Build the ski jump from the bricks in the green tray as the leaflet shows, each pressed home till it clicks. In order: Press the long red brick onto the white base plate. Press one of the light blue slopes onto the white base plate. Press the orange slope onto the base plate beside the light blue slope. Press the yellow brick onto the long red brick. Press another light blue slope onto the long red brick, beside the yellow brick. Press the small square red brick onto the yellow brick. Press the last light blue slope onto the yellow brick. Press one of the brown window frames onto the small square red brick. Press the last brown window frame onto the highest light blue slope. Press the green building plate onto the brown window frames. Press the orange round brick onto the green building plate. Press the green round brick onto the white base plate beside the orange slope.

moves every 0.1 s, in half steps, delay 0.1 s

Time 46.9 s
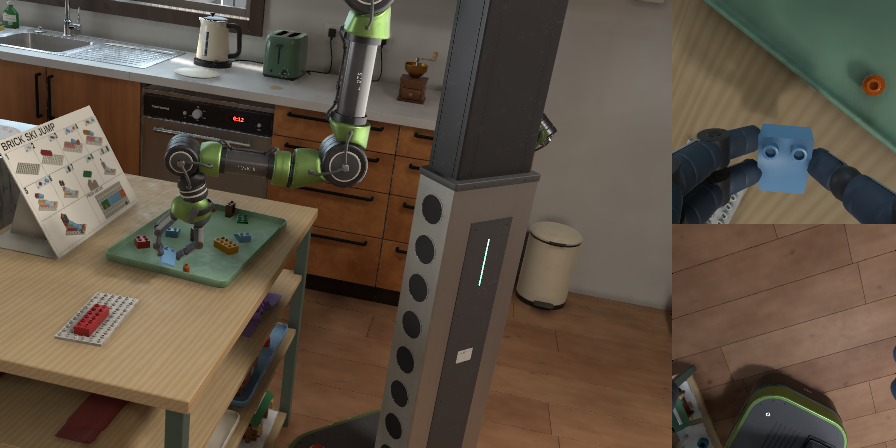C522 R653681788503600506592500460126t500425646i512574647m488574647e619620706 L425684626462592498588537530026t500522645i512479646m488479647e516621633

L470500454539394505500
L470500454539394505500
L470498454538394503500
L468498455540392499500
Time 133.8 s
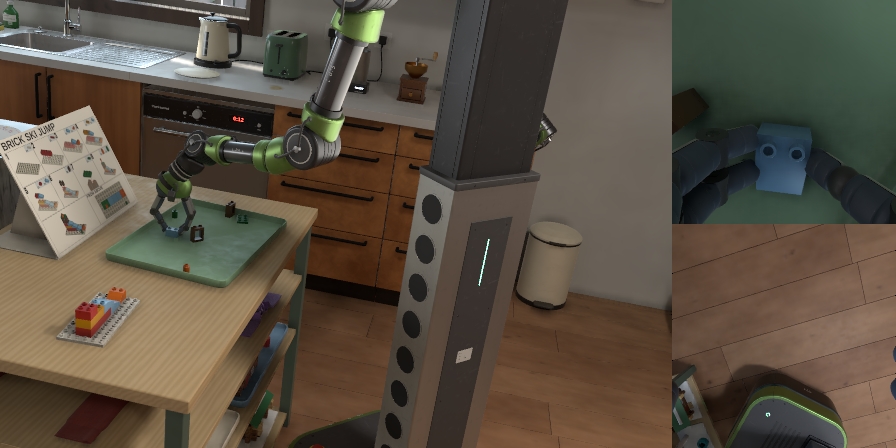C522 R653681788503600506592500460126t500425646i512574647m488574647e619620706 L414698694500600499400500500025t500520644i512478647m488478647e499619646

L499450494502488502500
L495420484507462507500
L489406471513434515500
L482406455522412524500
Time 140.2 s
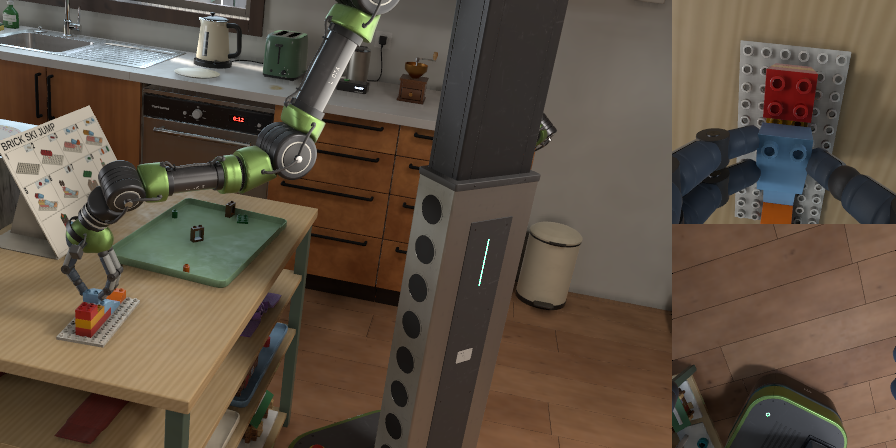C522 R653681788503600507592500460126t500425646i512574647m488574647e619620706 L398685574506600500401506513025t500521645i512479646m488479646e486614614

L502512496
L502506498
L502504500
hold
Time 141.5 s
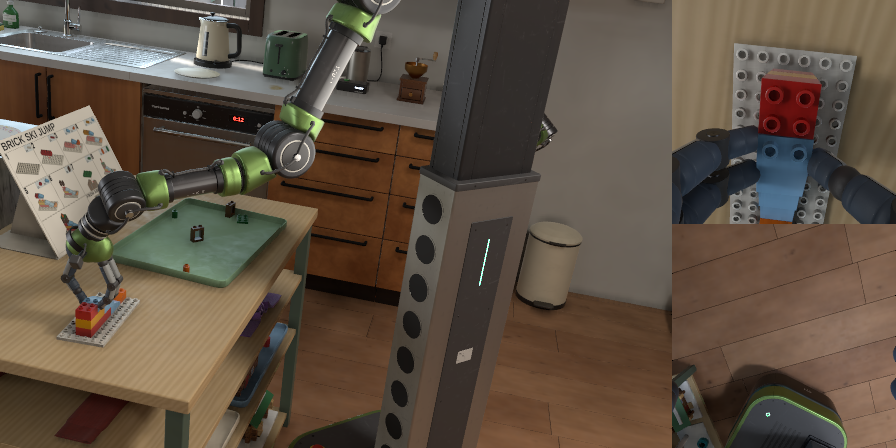C522 R653681788503600506592500460126t500425646i512574647m488574647e619620706 L398689573505600500401505513025t500521645i512479646m488479646e485613613

L502522500t500477491i500519494m500519494
L502510500
L502500500
L502500500
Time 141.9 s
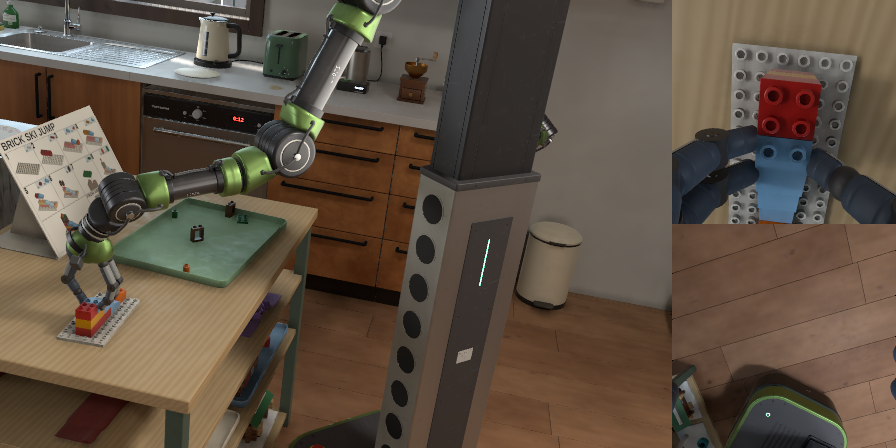C522 R653681788503600506592500460126t500425646i512574647m488574647e619620706 L398689573505600500401505513025t500521644i512478646m488478646e485613613

L502500500
hold
hold
hold
L502500500t500488496i500510497m500510497
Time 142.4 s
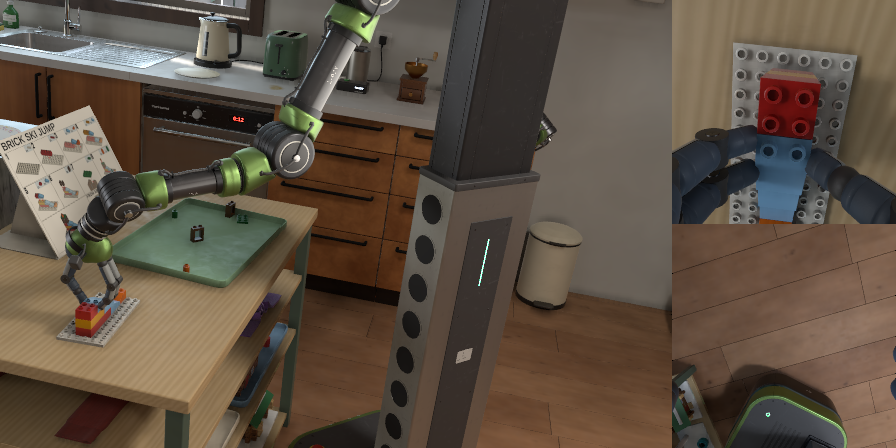C522 R653681788503600507592500460126t500425646i512574647m488574647e619620706 L398689573506600500401506513025t500520644i512478647m488478647e485613613

Lt500499500i500501500m500500501
L502498500t500501500i500499500m500499500
Lt500503500i500497500m500497500
Lt500503500i500496500m500496500
Lt500505500i500496500m500495500
Lm500497500
Lt500504501
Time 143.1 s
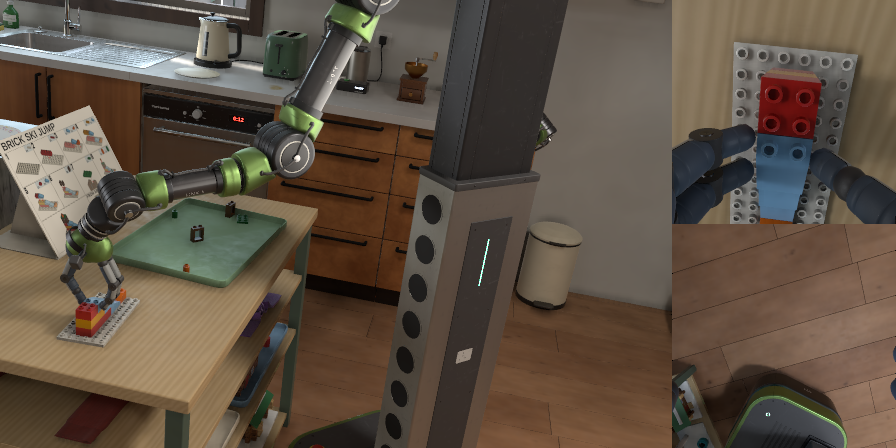C522 R653681788503600507592500460126t500425646i512574647m488574647e619620706 L398689573506600500401506513034t500525645i512474647m488474647e485613614

hold
hold
hold
L502478500
L502454504500502502500t500503500i500497500m500497500
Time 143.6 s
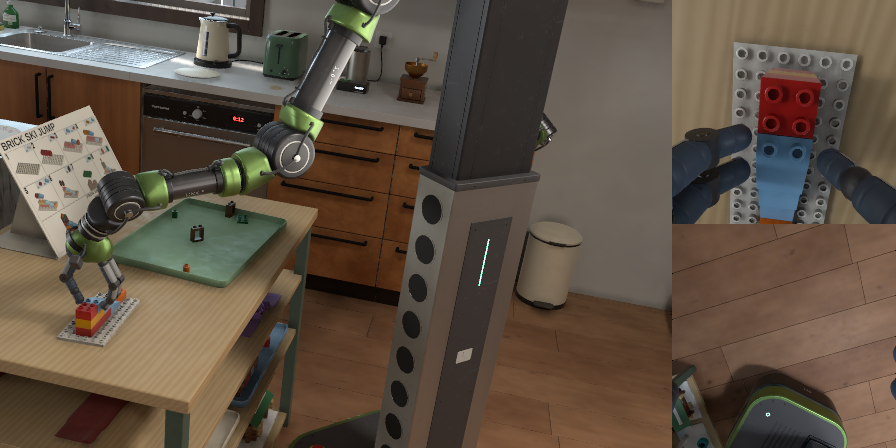C522 R653681788503600507592500460126t500425646i512574647m488574647e619620706 L398689573506600500401506513040t500529646i512472647m488472647e485613614

L511432529499512508500
L521426558494526519500
L536440597487542535500
L547456624478556552500
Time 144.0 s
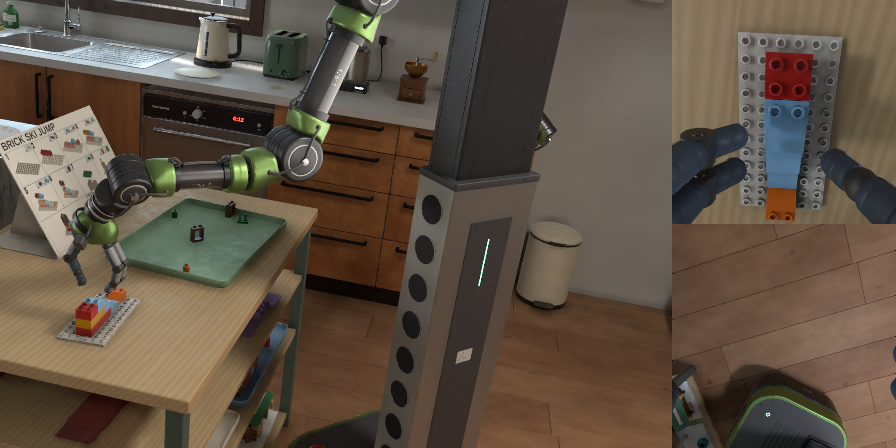C522 R653681787503600507592500460126t500425646i512574647m488574647e619620706 L399679578500600498402501520045t500532646i512470647m488470647e490616617

L552474644475570560500
L555484652473580559500
L553492654475588540500
L549496656476594522500
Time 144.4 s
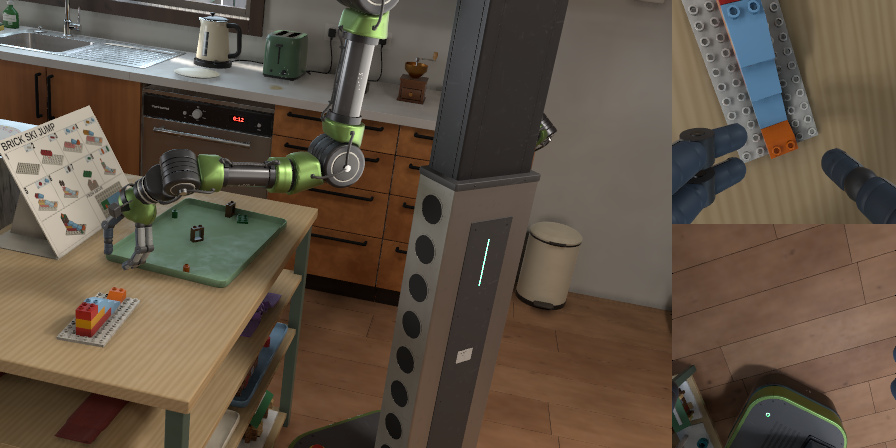C522 R653681788503600506592500460126t500425646i512574647m488574647e619620706 L406675600469595490420480556046t500532646i512469647m488469647e513621631

L547498657477600508500
L547500657476604500500
L548502659476606498500
L547500657476608498500
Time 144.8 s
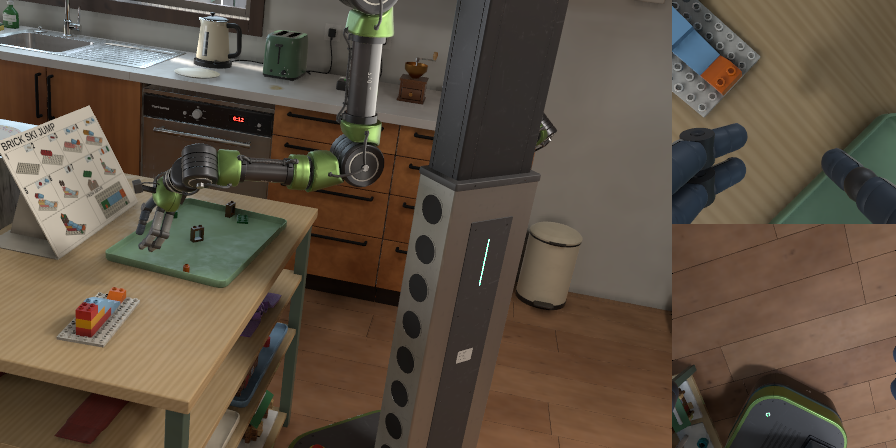C522 R653681788503600507592500460126t500425646i512574647m488574647e619620706 L414674628460592497467489594046t500532646i512469647m488469647e525621635

L550502658478608500500
L550500658478606498500
L548500659479602488500
L546500659478598474500
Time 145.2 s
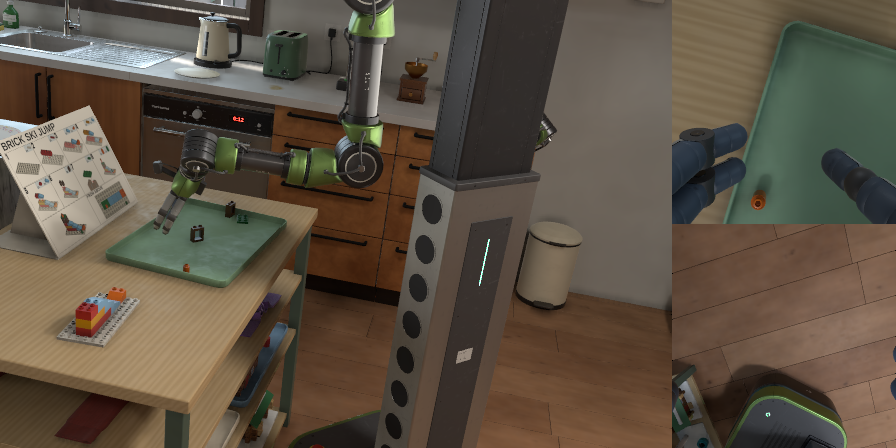C522 R653681788503600506592500460126t500425646i512574647m488574647e619620706 L420674650462592506516500599046t500532646i512469647m488469647e525621633

L541504655476590458500
L539506649474580450500
L533510634474564454500
L530514616479552462500
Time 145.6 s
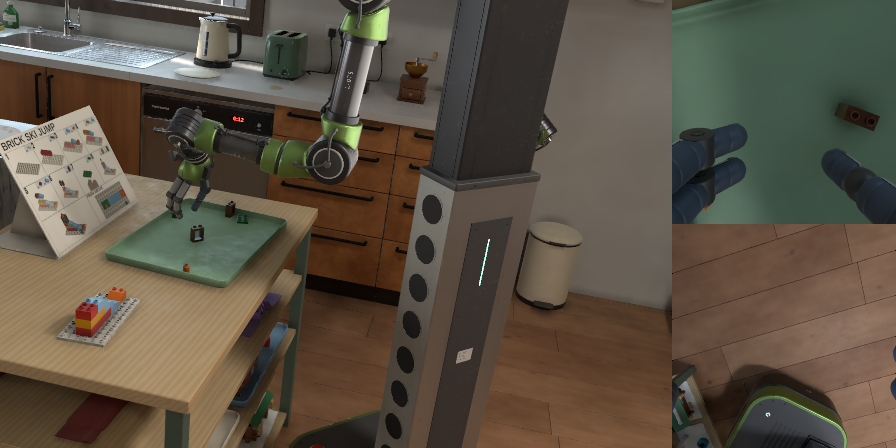C522 R653681788503600506592500460126t500425646i512574647m488574647e619620706 L427675674485599507560504580046t500532646i512469647m488469647e511621634

L526522588486536475500
L519524561493524487500
L513520533
hold
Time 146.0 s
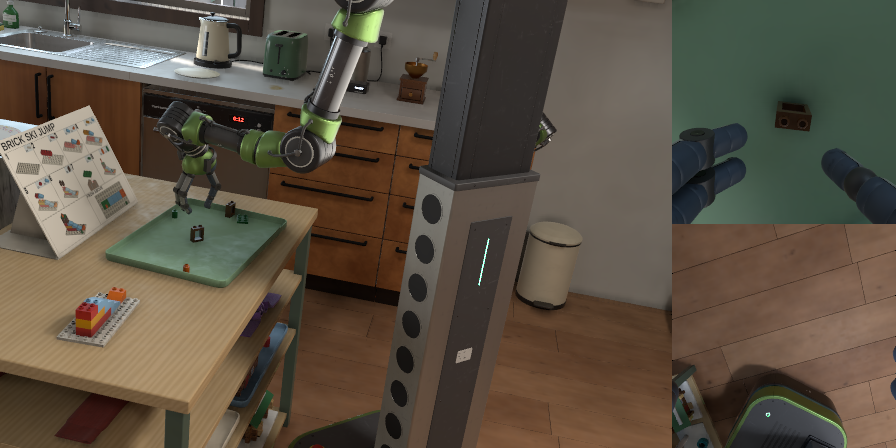C522 R653681788503600506592500460126t500425646i512574647m488574647e619620706 L431679688499600500575501566046t500532646i512469647m488469647e498619641

L502504504
hold
hold
hold
L500524498500500498500
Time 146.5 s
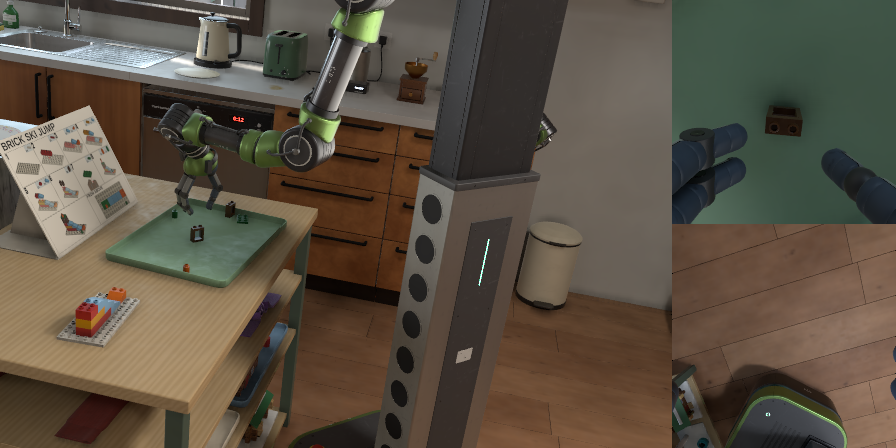C522 R653681788503600506592500460126t500425646i512574647m488574647e619620706 L431680689499600500576500565046t500532646i512469647m488469647e497618642

L500548498
L502564496
L502564498
L502554496
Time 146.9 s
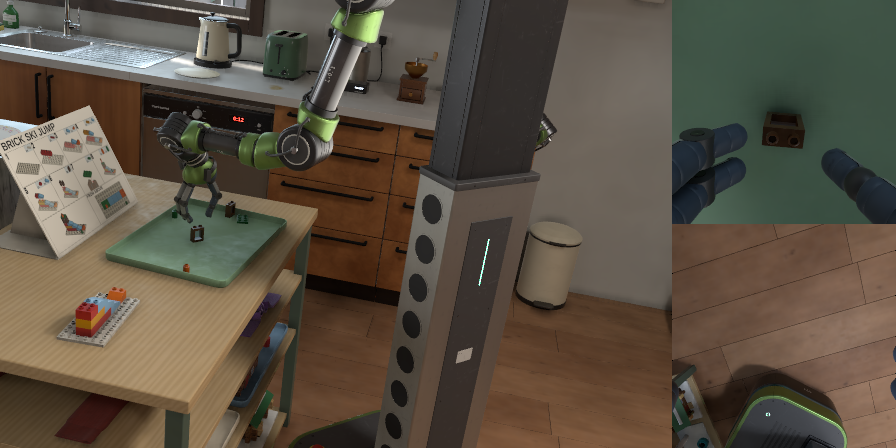C522 R653681788503600506592500460126t500425646i512574647m488574647e619620706 L431687689500600500576500565046t500532646i512469647m488469647e496618643

L502544498t500499500i500501500m500501500
L502530498t500496499i500504499m500504499
L502520498t500497500i500503500m500503500
L500510498t500496499i500504499m500504499
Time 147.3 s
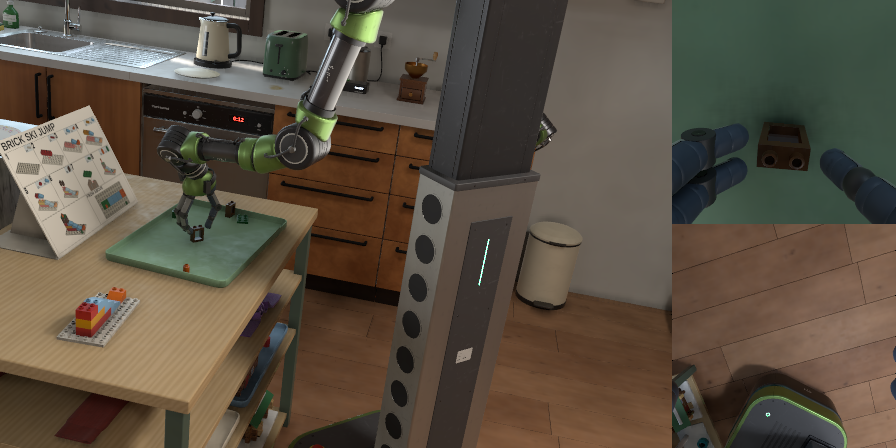C522 R653681788503600506592500460126t500425646i512574647m488574647e619620706 L431694689500600500576500565041t500529645i512472647m488472647e494618643

Lt500499500i500501500m500501500
Lt500501500
Lt500497500i500504500m500504500
Lt500492500i500507500m500507500
Lt500497500i500502500m500502500
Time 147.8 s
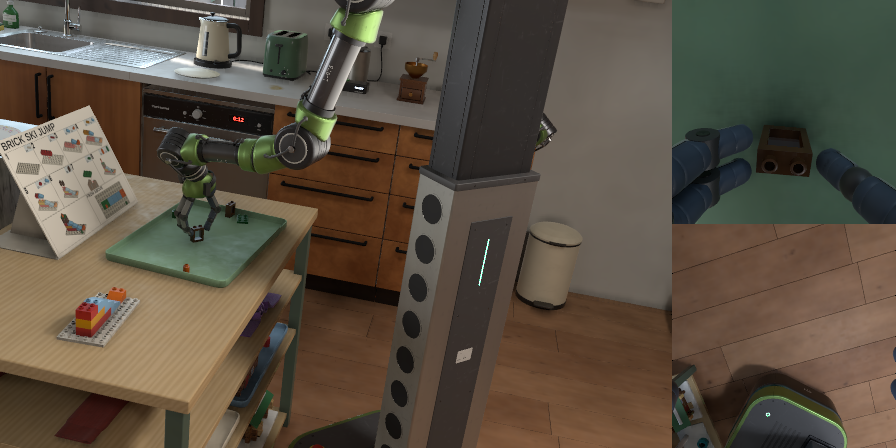C522 R653681788503600506592500460126t500425646i512574647m488574647e619620706 L431695689500600500576500565038t500528645i512473646m488473646e494618643

Lt500498500i500502500m500502500
Lm500505500
Li500501500m500505500
Lm500505500
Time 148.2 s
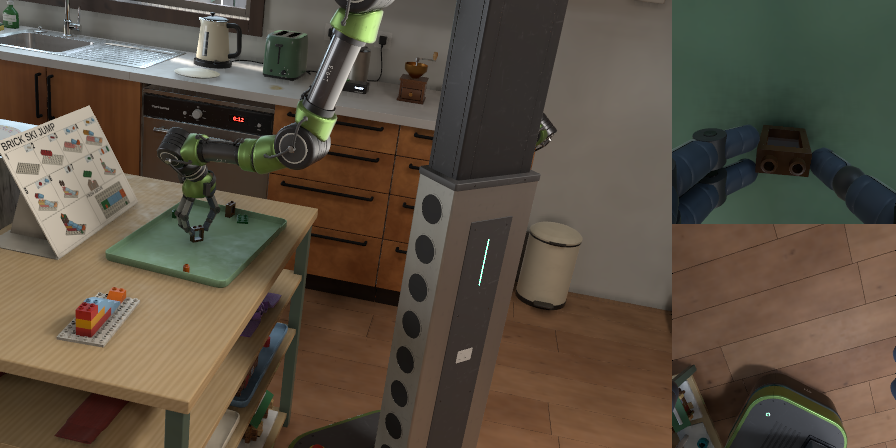C522 R653681788503600506592500460126t500425646i512574647m488574647e619620706 L431695689500600500576500565030t500524645i512477647m488478647e494618643

Lt500498500i500501500m500501500
Lt500494499i500505499m500503499
Lt500495499i500504499
Li500504499
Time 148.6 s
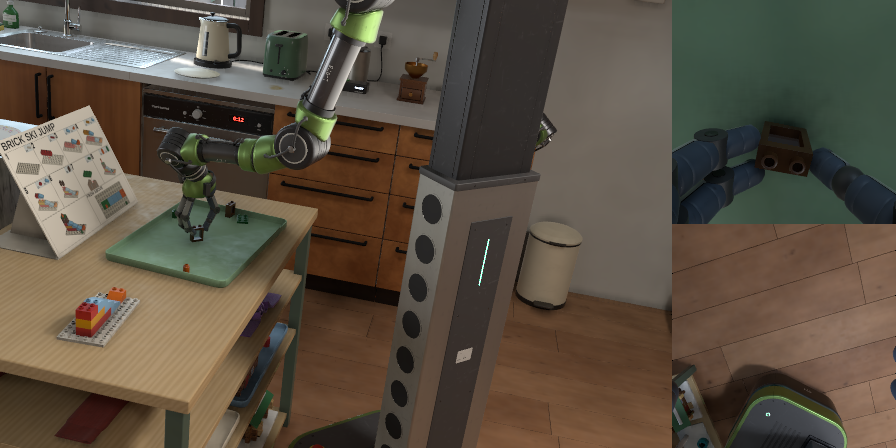C522 R653681788503600506592500460126t500425646i512574647m488574647e619620706 L431695689500600500576500565027t500523645i512477647m488481647e494618643

Lt500496499i500505499
hold
Lm500501500
Li500506499
Lt500496499m500502500
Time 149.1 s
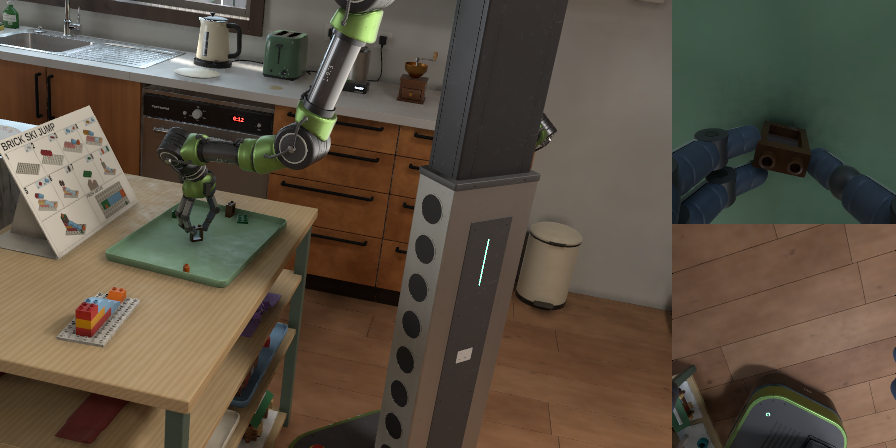C522 R653681788503600506592500460126t500425646i512574647m488574647e619620706 L431695689500600500576500565024t500521645i512478647m488484646e494618643

hold
L500496500t500495499i500507498m500502499
L500476498
L500450496502498502500i500508498
L499418484507486509500t500495499
L495396466514472519500m500501500
